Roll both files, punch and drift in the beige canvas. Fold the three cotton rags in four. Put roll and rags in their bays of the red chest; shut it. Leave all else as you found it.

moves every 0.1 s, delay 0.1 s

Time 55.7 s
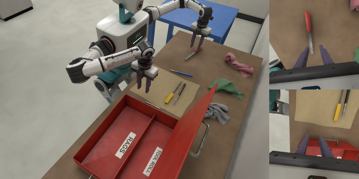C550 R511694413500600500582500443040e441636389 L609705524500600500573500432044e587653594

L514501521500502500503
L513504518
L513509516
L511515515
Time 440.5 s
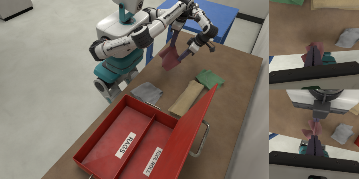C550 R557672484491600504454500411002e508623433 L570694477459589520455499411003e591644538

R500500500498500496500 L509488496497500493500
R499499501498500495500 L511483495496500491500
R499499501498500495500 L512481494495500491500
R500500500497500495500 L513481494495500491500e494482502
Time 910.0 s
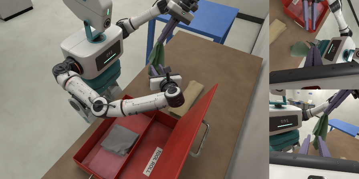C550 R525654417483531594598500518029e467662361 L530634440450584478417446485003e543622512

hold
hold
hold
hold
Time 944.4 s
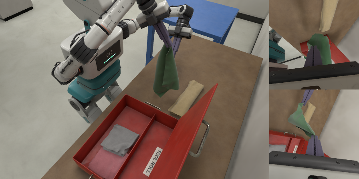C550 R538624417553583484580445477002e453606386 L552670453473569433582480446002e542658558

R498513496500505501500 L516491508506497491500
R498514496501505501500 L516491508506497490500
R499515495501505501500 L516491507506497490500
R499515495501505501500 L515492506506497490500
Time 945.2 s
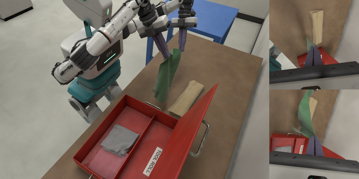C550 R537637413548585478577447464002e454610381 L566663459501585447579467448002e545651552

R501519495501504501500e500503495 L513492502506497490500
R501519494501504501500 L513492501506496490500
R501519494501505501500 L512493500506496490500
R502517495501505501500 L511494501506497490500
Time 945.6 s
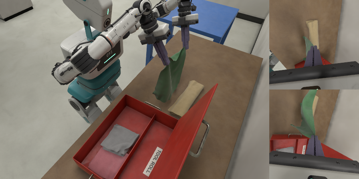C550 R537645411545586475575448459002e455612379 L571659460516588455576460449002e546647548

R502514495501505501500 L510494501506497491500e500489493
R501511496500504501500 L508495500505498492500
R501509496500503500500 L507496500503498494500
R502508497500502500500 L507498500502498495500
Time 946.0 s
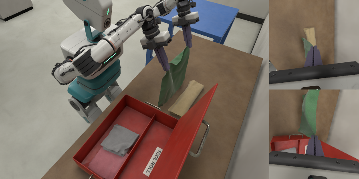C550 R538651409543586473573449454002e456614378 L575657460529588463573455448002e546642544

R502507497501502500500 L507497500503499496500
R502507497501502500500 L506497500503499496500
R501506497500502500500 L505498500503498495500
R501505498500502501500 L504499500503498495500
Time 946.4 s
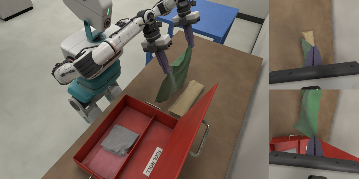C550 R539654407542586472571450451002e457615377 L578656460536588468571452448002e547641542

R501503498500502501500 L503498500502499496500
R501502498500502500500 L502499500501500497500
hold
L500500501500500500500
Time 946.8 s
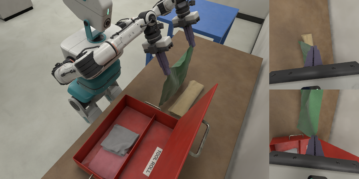C550 R539656406541587471570450449002e458616377 L579655460540587471569450448002e547640541

hold
hold
hold
hold
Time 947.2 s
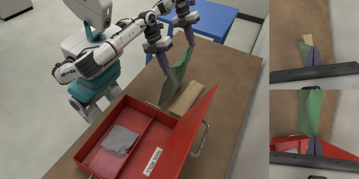C550 R539656406541587471570450449002e458616377 L579655460540587471569450448002e547640541

hold
hold
hold
hold
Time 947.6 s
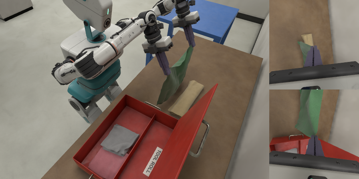C550 R539656406541587471570450449002e457616377 L579655460540587471569450448002e547640541

hold
hold
L501500499
R504502497 L505502498
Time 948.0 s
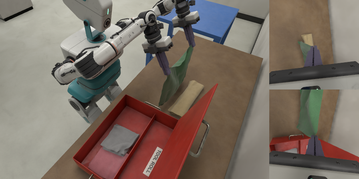C550 R539655406541587471570450449002e457616377 L579655460540587471569450448002e547640541

R507504493 L509505496499500499500
R508506492500500499500 L510507496
R506507493 L508508497
R502511497 L503511499
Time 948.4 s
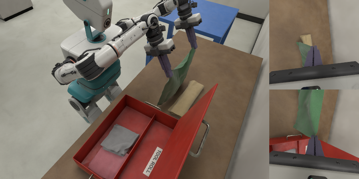C550 R542657404541586471570449449002e458617376 L583658459541586470569450448002e547641541

R499515500500500501500e500503497 L499516501501500500500
R497518502501500502500e500503497 L497518503501500501500
R495517504502500502500 L496517504501500502500
R493515505502500502500 L493515505502500503500
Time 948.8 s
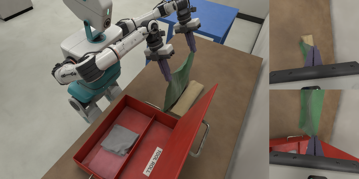C550 R541664404540587472571451449002e458619375 L583665459540587471569450448002e547644542

R490512507502500503500 L490512507502500503500
R487510509502501503500 L488510509502500502500
R485509511502500503500 L486509511502500502500
R484509512502500503500 L484509512502500503500e495501511
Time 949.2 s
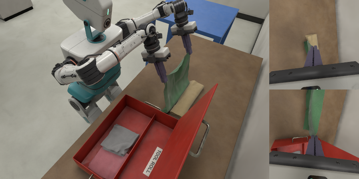C550 R536670407537589474572455447002e459620373 L578670463537589474571455446002e547646545

R484510512502500503500 L483510512502500503500
R483511512502500503500 L483511512502500503500
R483512512502500503500 L483512512502500503500
R483514512503500504500e499500499 L483513512502501504500
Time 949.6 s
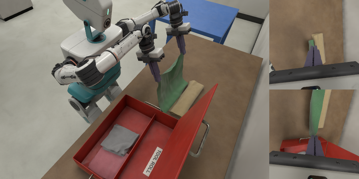C550 R529674413534591476574459447002e458621372 L571675468533591476573459445002e545647550

R482514513503501504500 L483514513502500504500
R482514513502501503500 L482514513503500503500
R482515513502500503500 L482514513503500503500
R482515513503499504500 L482515513503500504500
